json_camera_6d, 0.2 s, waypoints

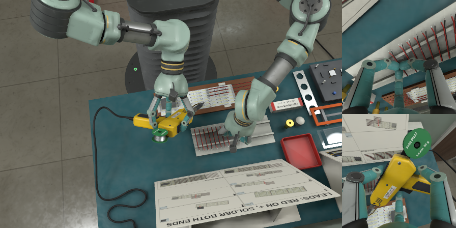R -5 26 831, -5 92 40, -89 -22 40, 63, tips 0 -42 146, 33 19 146, -34 20 146. L 213 67 985, 2 38 92, -99 16 -5, 0, tips 0 9 131, 6 -4 131, -6 -4 132. Base. Camera 951, -2 -38 -92
{"right": {"position": [-0.005, 0.026, 0.831], "rotation": [-0.452, 0.334, -0.827, -0.890, -0.222, 0.397], "gripper": 0.063, "thumb": [0.000, -0.042, 0.146], "index": [0.033, 0.019, 0.146], "middle": [-0.034, 0.020, 0.146]}, "left": {"position": [0.213, 0.067, 0.985], "rotation": [0.163, 0.911, -0.378, -0.986, 0.157, -0.047], "gripper": 0.000, "thumb": [0.000, 0.009, 0.131], "index": [0.006, -0.004, 0.131], "middle": [-0.006, -0.004, 0.132]}, "base": [0.000, 0.000, 0.000]}

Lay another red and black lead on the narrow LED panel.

{"right": {"position": [-0.005, 0.026, 0.830], "rotation": [-0.450, 0.334, -0.828, -0.891, -0.222, 0.395], "gripper": 0.049, "thumb": [0.001, -0.012, 0.137], "index": [0.005, -0.010, 0.129], "middle": [-0.018, 0.009, 0.140]}, "left": {"position": [0.211, 0.055, 0.973], "rotation": [0.018, 0.925, -0.380, -1.000, 0.023, 0.008], "gripper": 0.000, "thumb": [0.000, 0.007, 0.130], "index": [0.003, -0.002, 0.129], "middle": [-0.003, -0.002, 0.129]}, "base": [0.000, 0.000, 0.000]}
